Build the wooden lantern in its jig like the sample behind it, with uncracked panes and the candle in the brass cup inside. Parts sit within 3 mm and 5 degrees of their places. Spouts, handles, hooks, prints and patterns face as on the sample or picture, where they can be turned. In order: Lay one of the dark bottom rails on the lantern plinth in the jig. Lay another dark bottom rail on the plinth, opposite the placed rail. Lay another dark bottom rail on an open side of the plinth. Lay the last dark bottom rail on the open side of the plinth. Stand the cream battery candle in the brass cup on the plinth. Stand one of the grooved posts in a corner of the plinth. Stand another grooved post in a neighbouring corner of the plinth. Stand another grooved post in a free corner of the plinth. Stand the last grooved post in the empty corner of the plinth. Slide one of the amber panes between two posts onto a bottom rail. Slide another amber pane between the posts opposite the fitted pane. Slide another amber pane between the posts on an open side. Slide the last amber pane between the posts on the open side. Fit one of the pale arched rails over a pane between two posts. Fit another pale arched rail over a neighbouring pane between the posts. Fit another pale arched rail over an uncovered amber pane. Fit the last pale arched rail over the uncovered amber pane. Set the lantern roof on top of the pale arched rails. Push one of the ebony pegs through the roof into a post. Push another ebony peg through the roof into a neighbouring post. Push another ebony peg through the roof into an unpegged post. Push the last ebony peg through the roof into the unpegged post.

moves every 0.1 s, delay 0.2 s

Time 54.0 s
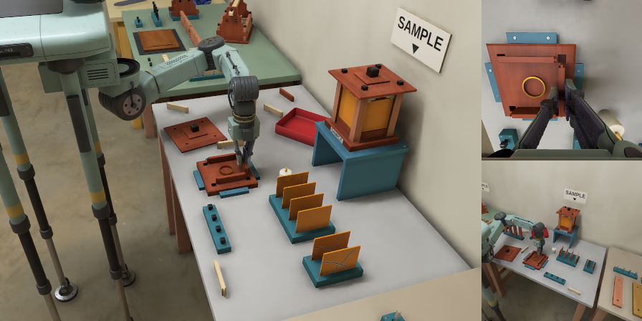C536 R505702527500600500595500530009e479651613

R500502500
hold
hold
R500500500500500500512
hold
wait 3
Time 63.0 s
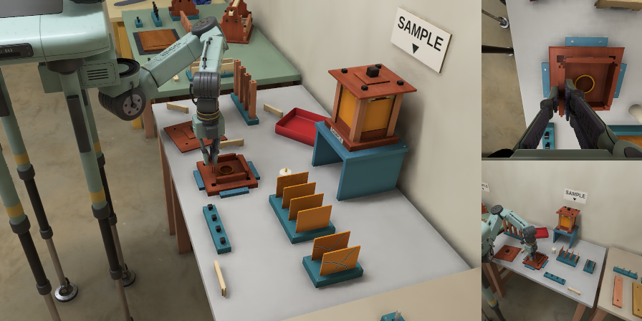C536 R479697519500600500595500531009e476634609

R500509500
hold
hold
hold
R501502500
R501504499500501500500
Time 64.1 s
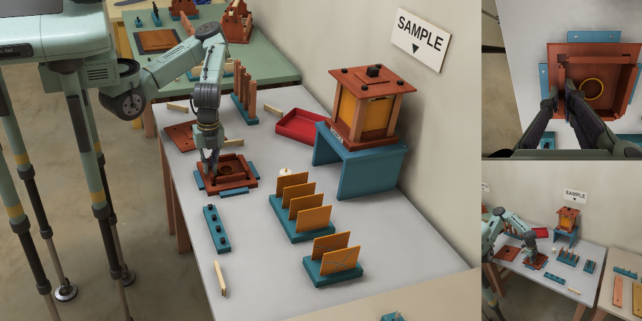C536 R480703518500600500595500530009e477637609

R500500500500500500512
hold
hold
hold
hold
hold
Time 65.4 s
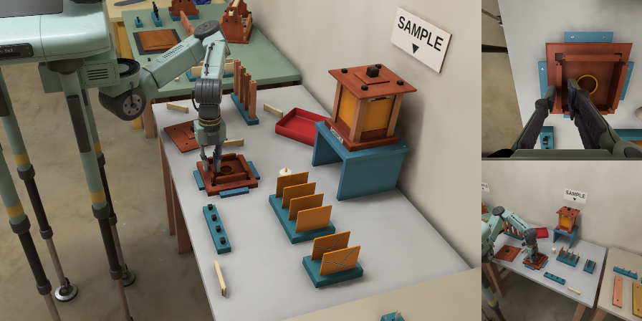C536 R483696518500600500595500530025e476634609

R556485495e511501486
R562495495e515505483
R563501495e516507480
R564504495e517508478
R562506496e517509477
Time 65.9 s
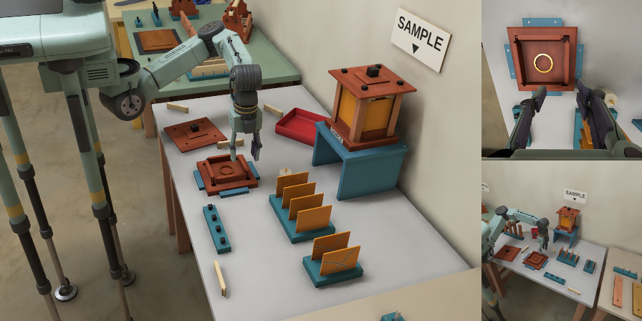C536 R512688516499600499595501530054e482635601

R551506496
R540506497
R523505498
R511504500
hold
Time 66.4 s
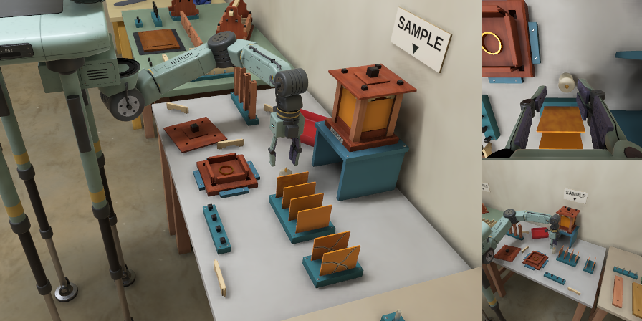C536 R537691515499600500595501530054e489639591

hold
hold
R500506499501499500500
R500512499
R500517499e500504502
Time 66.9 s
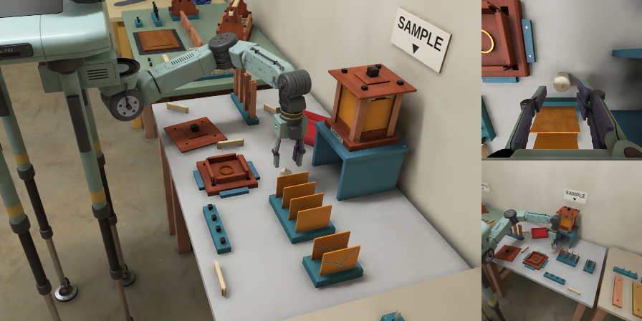C536 R537692515500600500595500530054e490640591

R500520500
R500521500
R500521500
R500517500
R500512500
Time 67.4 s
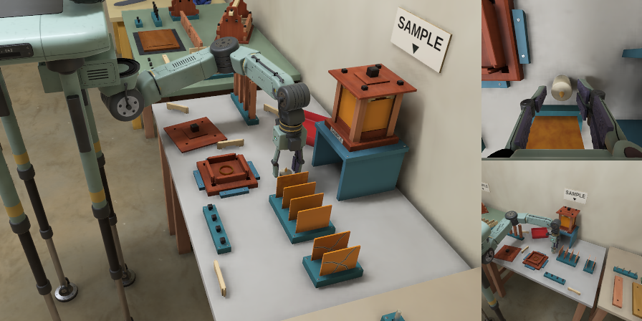C536 R537703514500600501595500530054e491644591

hold
R500502500
hold
R500500500499500500475
hold
R500500500500500500500
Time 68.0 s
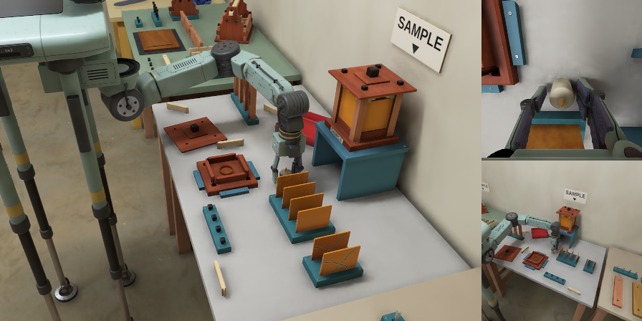C536 R537706514500600500595500531054e491646592

hold
hold
hold
hold
R500500500500500500491
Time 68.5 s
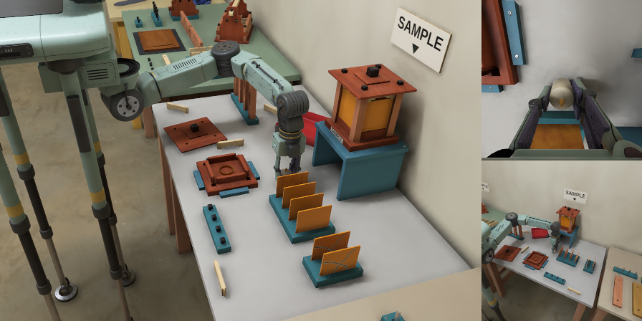C536 R537706514500600500595500531036e491646592

hold
hold
hold
hold
R498492501
R494482501e496488502
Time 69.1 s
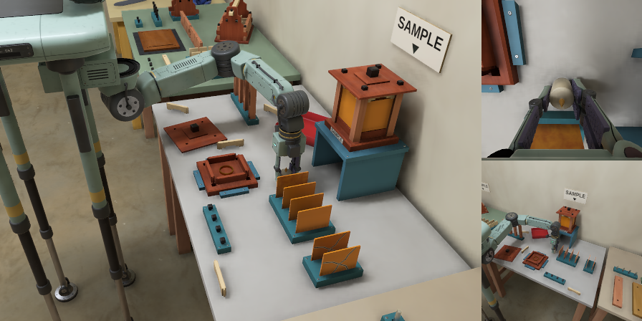C536 R537706514500600500595500531035e491646592

R482470503e491481508
R468464506e486478515
R454472510e482482523
R443484512e479486527
R437493513e478491528
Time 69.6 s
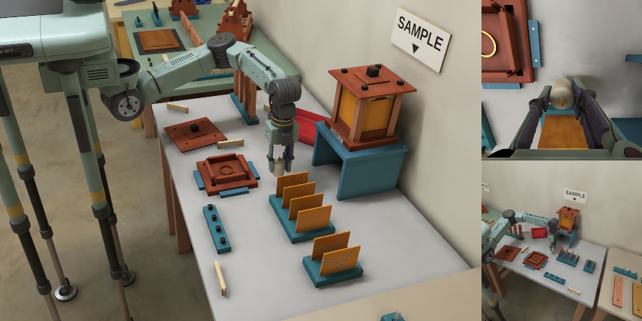C536 R527693516501600500595499531035e485638598

R439499512e480495525
R447507510e484499520
R461514508e490503514
R476516505
R490514502
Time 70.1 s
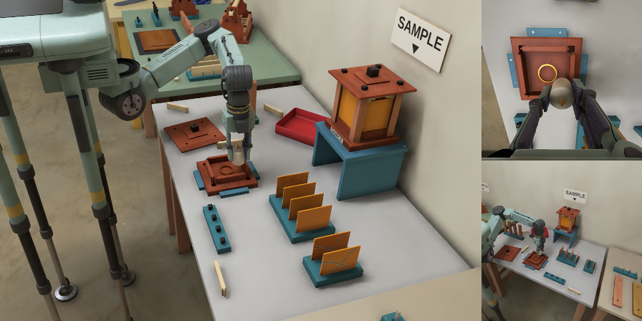C536 R497692522501600500595499531035e475635610

R497509500
hold
hold
hold
R500502500
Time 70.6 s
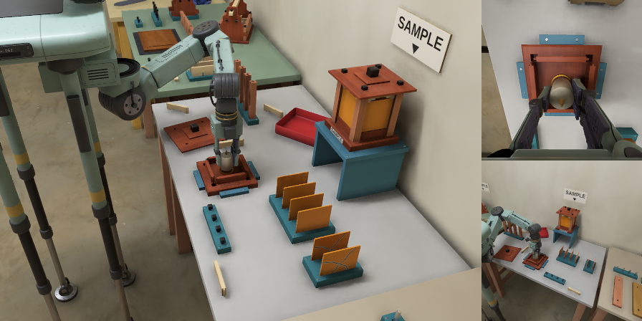C536 R492697523500600500595500531035e475637611

R499505500
R499506500
R500506500
R500506500
R500505500
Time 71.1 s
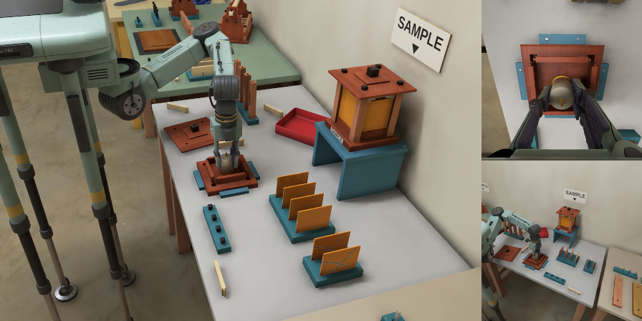C536 R492700523500600500595500531035e475638612

hold
hold
R500501500500500500512
hold
hold
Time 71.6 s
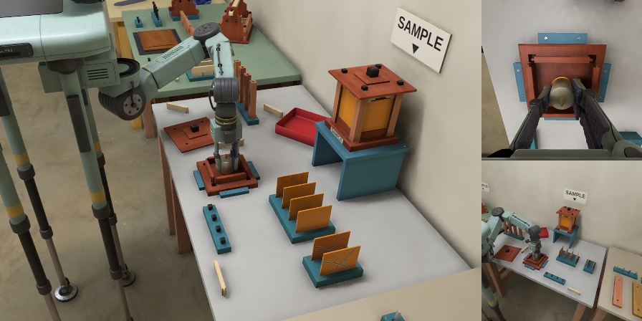C536 R492701523500600500595500531036e476639612

hold
hold
hold
R500493500
R500484500
R500470500e494485499
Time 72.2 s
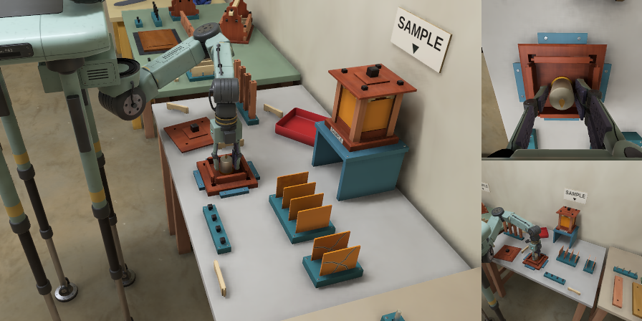C536 R492701523500600500595500531047e476638612

R500459501e492480498
R501452505e490480500
R503448511500500500490
R507453524
R511459538
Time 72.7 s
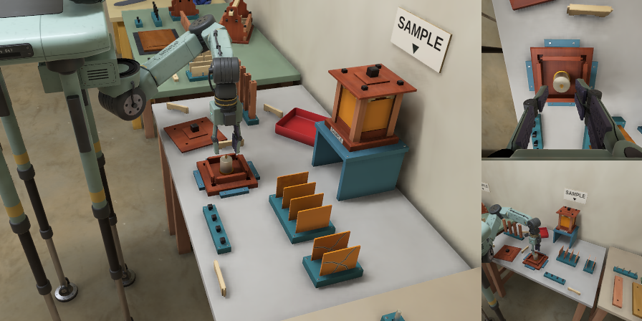C536 R492681524500600500595500531047e471629612

R514471551e473505527
R515485556e471511529
R515494559e468510528
R515500559e463503525
R516501559e466503521
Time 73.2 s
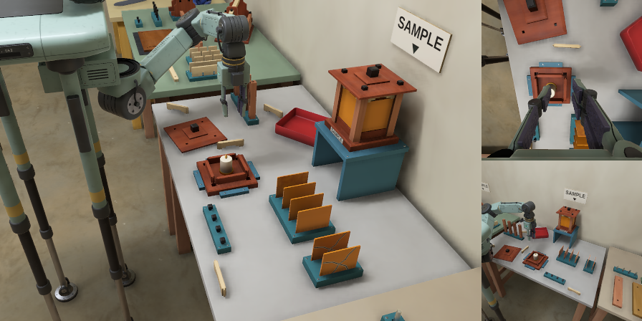C536 R498664548500600499595500531037e456632626

R516501560e464498517
R516501558e469498513
R516500560e474502511
R516501559e476497507
R515503555e481497505
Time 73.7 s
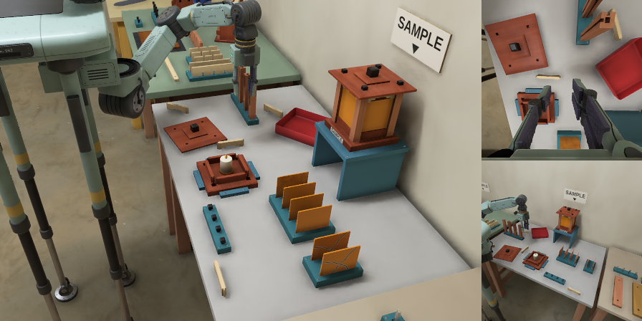C536 R507664580500600499595500531037e439633634

R512503547e489503505
R509504534e495506504
R506504520
R503502508
hold
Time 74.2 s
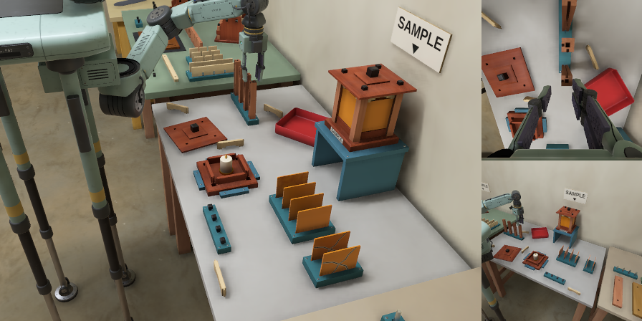C536 R513666604500600499595501531037e433634636

R500500500
hold
hold
R500507500
R501513500
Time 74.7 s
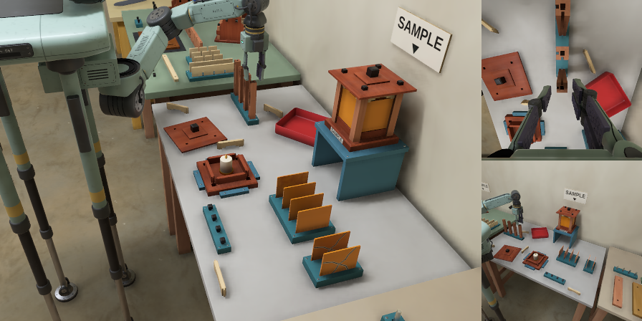C536 R513666605500600500595500531037e433634636

R501518500
R500520500
R500518500e497507503
R500514500
R500507500
